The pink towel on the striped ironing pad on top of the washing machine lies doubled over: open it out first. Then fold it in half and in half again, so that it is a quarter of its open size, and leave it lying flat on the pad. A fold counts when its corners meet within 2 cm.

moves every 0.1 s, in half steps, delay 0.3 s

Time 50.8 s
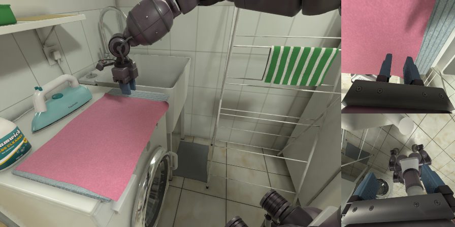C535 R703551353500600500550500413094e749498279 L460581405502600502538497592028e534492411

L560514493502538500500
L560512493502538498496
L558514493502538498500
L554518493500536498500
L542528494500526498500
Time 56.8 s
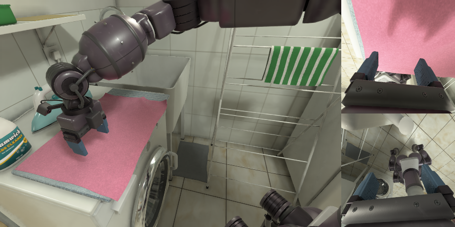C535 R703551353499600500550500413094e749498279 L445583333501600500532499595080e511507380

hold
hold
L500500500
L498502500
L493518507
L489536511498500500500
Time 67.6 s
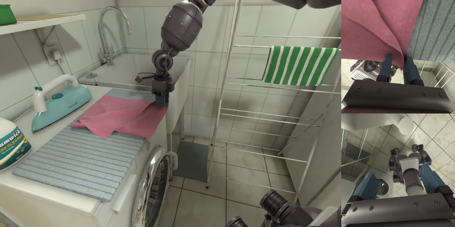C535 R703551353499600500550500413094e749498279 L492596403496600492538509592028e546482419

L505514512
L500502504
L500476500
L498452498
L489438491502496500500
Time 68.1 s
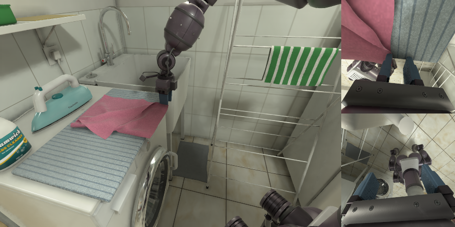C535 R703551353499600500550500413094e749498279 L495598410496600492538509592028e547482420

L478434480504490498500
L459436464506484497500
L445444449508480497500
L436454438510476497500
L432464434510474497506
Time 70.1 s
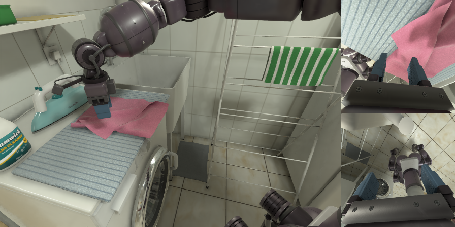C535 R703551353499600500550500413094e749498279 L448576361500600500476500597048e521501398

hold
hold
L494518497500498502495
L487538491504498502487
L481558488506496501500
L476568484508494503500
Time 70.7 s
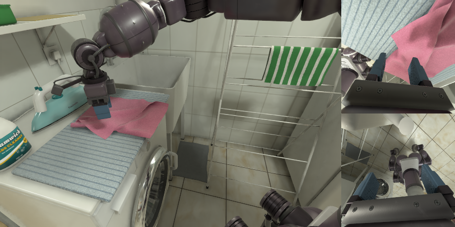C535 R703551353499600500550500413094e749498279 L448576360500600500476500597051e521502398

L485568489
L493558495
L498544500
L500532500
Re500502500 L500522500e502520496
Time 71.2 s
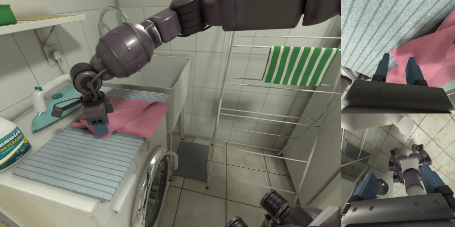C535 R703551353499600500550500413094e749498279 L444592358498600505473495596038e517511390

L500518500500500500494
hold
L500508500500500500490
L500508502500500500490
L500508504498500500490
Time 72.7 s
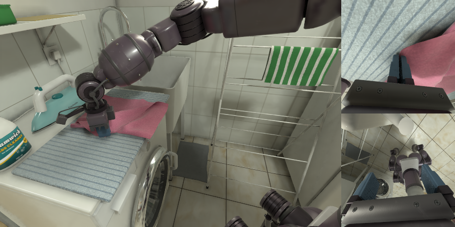C535 R703551353499600500550500413094e749498279 L443598359498600503473497596003e517516388

L499482506
L497472510
L497466514
L497466514
L497476508
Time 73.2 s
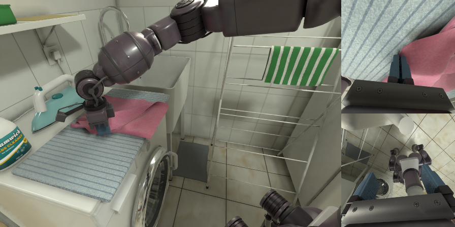C535 R703551353499600500550500413094e749498279 L443596360499600502473498596002e517515388

hold
hold
hold
L497474512500500504500
L492446525501502508500
L487422537499502512500
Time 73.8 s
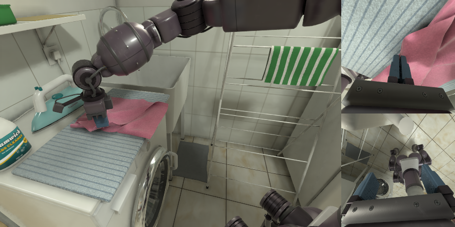C535 R703551353499600500550500413094e749498279 L442590362499600502473498596002e518512391

L486416543499500514500
L481418558501500516500
L478430572502502518500
L474452587502502520500
L469474597504502520500
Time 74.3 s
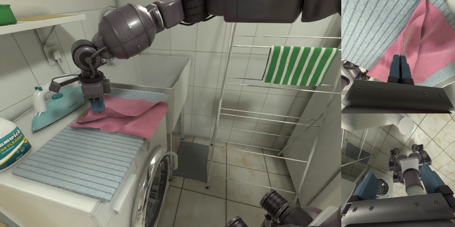C535 R703551353499600500550500413094e749498279 L440576369491600502474496596002e521502397

L467496599504502520500
L467512597504502520500
L472532589504502518500
L477548574503500516500
L481564558503500514500
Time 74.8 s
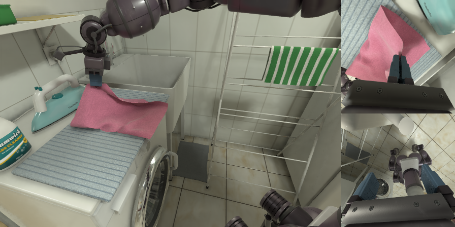C535 R703551353499600500550500413094e749498279 L433565392474597504476489597002e527496404

L486574545503502512500
L489580537503502512500
L489578535501502510500
L487568535501500508500
L485552535503500508500
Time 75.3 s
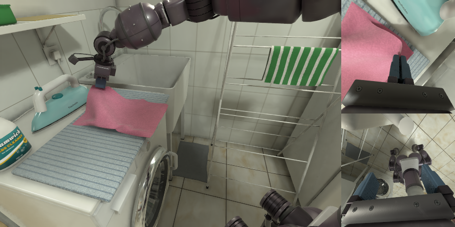C535 R703551353499600500550500413094e749498279 L427578410462592507479484596002e526505403

L485534535503500508500
L487520533503502506512
L492510521
hold
hold
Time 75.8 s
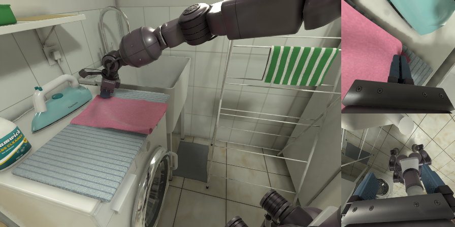C535 R703551353499600500550500413094e749498279 L424594420455589508480481596002e523521395

L500498500500500500505
L502498498
L501496494500500500507
L503496492
L503494490
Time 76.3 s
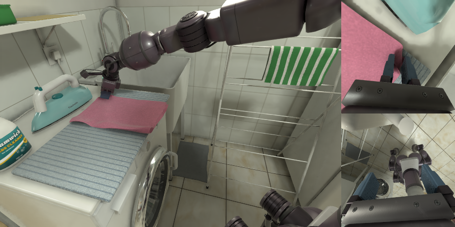C535 R703551353499600500550500413094e749498279 L423595422454588509481481596019e521524391

L503496490
L502496496500500502500
L497496516501500508500
L493496537503500516500
L490498547504500520500
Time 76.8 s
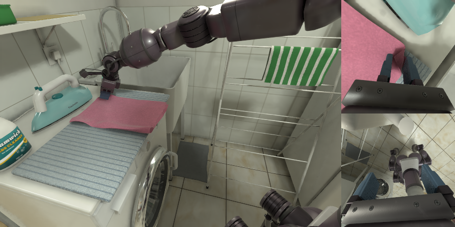C535 R703551353499600500550500413094e749498279 L424594420454588509481481596026e523521395

L490490549504500520500
L493468533503500514500
L499448514
L512438495497500494500
L526446476495498484500
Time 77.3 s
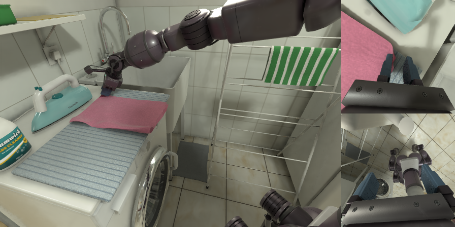C535 R703551353499600500550500413094e749498279 L422592429443581511484476596026e524523396

L539462460492498477500
L550476449489498469500
L553482445487498465500
L555482445487498465500
L555482447487498465500
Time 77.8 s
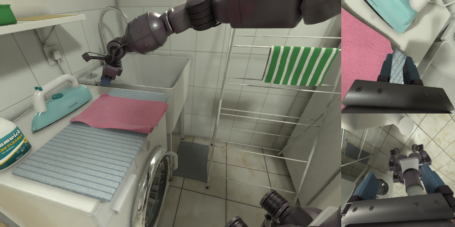C535 R703551353499600500550500413094e749498279 L426579426448585508482479596026e529509406

L560484450489498467509
L566488458493492468500
L573492467499486470519
L574498479504480474500
L571502487504480478513
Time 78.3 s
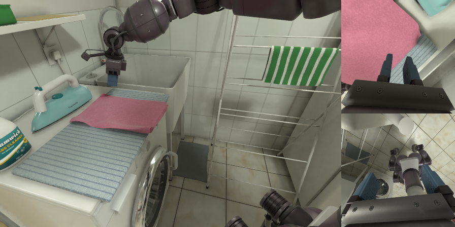C535 R703551353499600500550500413094e749498279 L441574413476597498477496597026e533498410

L560504495505484484500
L542502496503488488500
L522500498
L506500499
hold
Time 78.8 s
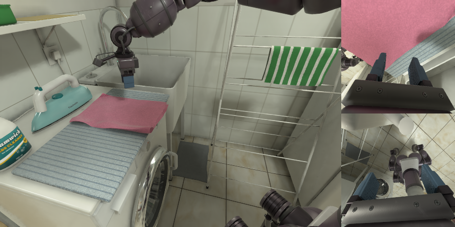C535 R703551353499600500550500413094e749498279 L459574407497600499463500593050e538490414

hold
L505508489500508500504
L510514479500516500511
L515522470502526500500
L519526464500532500519
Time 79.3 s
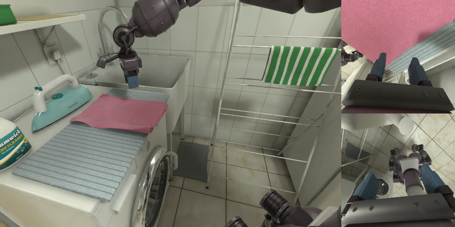C535 R703551353499600500550500413094e749498279 L462574407500600499460501592050e539489415

L522530460500534498500
L522530460500536498510
L522530460500536500500
L522528460500536500507
L522528460500536500500
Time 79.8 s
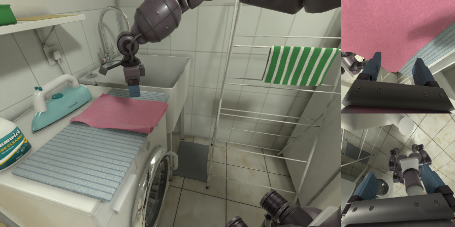C535 R703551353499600500550500413094e749498279 L466580399500600500483500598069e539489415

L520530460500534498504
L515534466500528498500
L510538479500520500500
L507540489500510500500
L504540496
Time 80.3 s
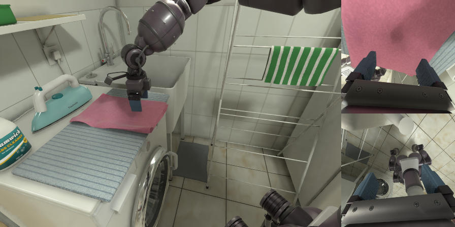C535 R703551353499600500550500413094e749498279 L471588389500600500515500599088e537491414

L500532500
L500524500
L501512494500502500500
L503506484500506500500
L502506478500508500500
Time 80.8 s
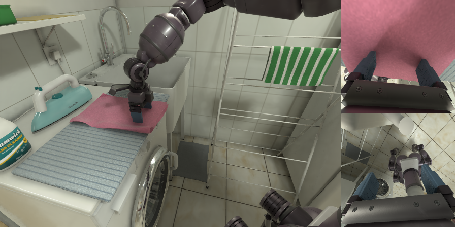C535 R703551353499600500550500413094e749498279 L473597386501600500524500597088e535498412

L504506474498508500500
L504506476498506500500
L504506480500504498497
L503506486500502498509
L501504492498502500490
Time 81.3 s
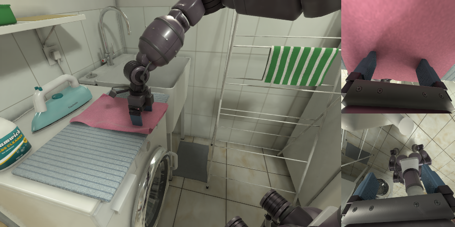C535 R703551353499600500550500413094e749498279 L473598382500600501529499596088e534498412

L502488496
L502470498
L496454504500498500500
L489448513500494500500
L476454526500484500500
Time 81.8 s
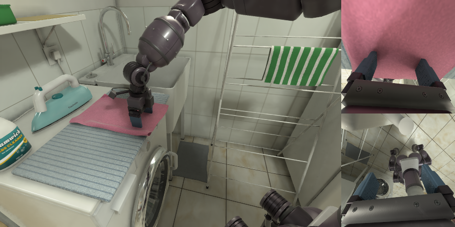C535 R703551353499600500550500413094e749498279 L474598380500600500532500595085e534498411

L468464543500476500495
L459472554500470500500
L453474560500466500492
L451474561500466500500
L453474560502466500493
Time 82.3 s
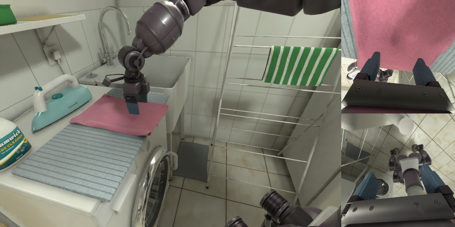C535 R703551353499600500550500413094e749498279 L469586385500600500521500598073e536492413

L453474560502466500500
L453474560500466500494
L455476556500468502500
L460480550500472502500
L471484537502478500500
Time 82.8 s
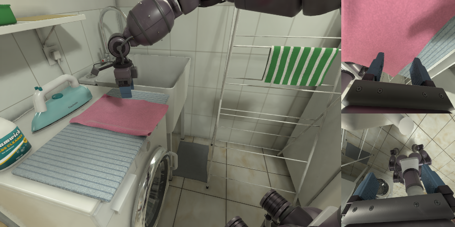C535 R703551353499600500550500413094e749498279 L457579401501600500491500600058e534494411

L480490526502484500500
L489494513
L496498504500498502497
hold
hold
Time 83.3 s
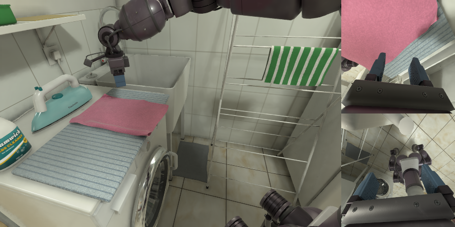C535 R703551353499600500550500413094e749498279 L448574413501600500468500595052e529498407

hold
hold
hold
L494504503504494504497
L488510503509486507490
L480516504513480511500
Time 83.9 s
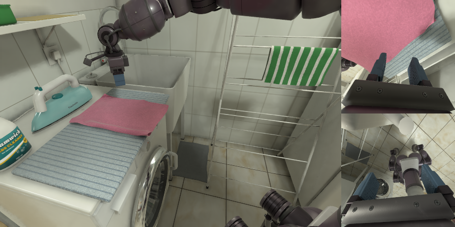C535 R703551353499600500550500413094e749498279 L448574413500600500467500595049e529498407

L476518506515476515493
L474520506516472517500e504514502
L474520506516470519493
L474520506518472518500
L474518504518472516493
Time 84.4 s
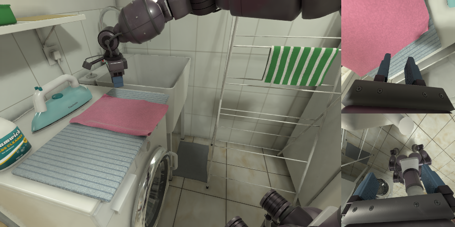C535 R703551353499600500550500413094e749498279 L444577414492599508456489589032e529500406

L474518504518472516500
L472520507518472518494
L474520506518470518500
L476520504518472516496
L478518504516474517500
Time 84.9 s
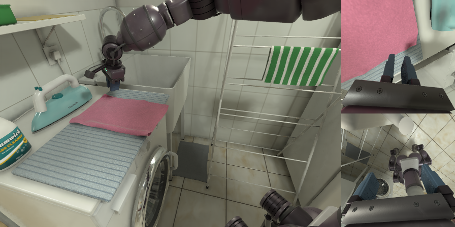C535 R703551353499600500550500413094e749498279 L437582416473594519437468571018e529503406

L478520504514476517500
L477532508512486517500
L475544510509496515500
L471542515507500513500
L470528523505500510500
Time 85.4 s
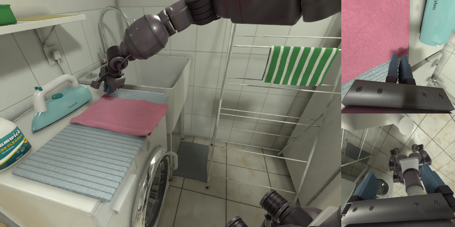C535 R703551353499600500550500413094e749498279 L431587417453585523429448548006e529507406

L469514529
L469504531
L472504527500500502497
L482508522
L491508513
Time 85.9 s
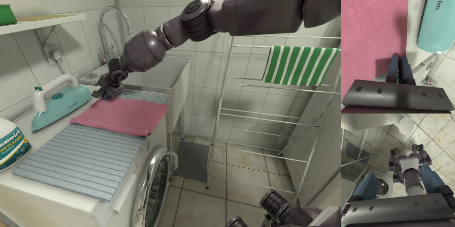C535 R703551353499600500550500413094e749498279 L423595422445579527433439543006e525518398

L498504504
L498486500500500500508
L500464500
L510446497
L525444490502496500500
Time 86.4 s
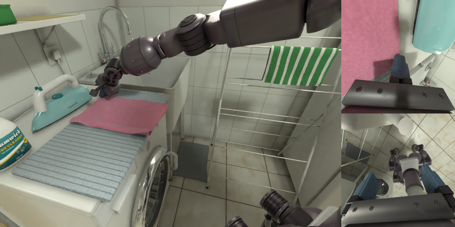C535 R703551353499600500550500413094e749498279 L419597427445579527434439543000e521526390

L547458484502492500500
L564476476502490500500
L578486471504488500500
L587488464504484500500
L597488461504482500500
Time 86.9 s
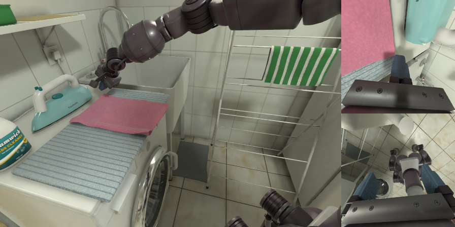C535 R703551353500600500550500413094e749498279 L424585425443578526433438540000e527510403

L601490461504482500500
L601496463504486500510
L601506463502490500500
L599512465500494500510
L599518467500496500500
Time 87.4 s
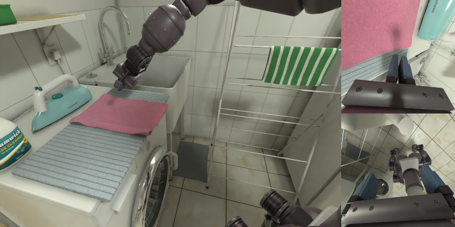C535 R703551353499600500550500413094e749498279 L447581416440577522429436528006e540490416

L600522469500498500511
L600524469500498500500
L596524469500498500509
L588520472500498500500
L574518477500498500504
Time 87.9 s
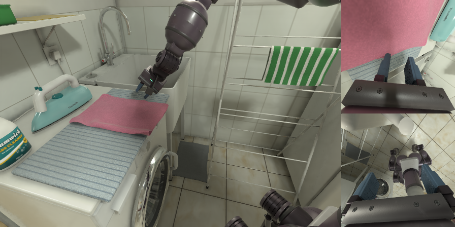C535 R703551353499600500550500413094e749498279 L473584407438576520428435523037e548480420

L553514483
L533510491
L514504497
hold
L500500500
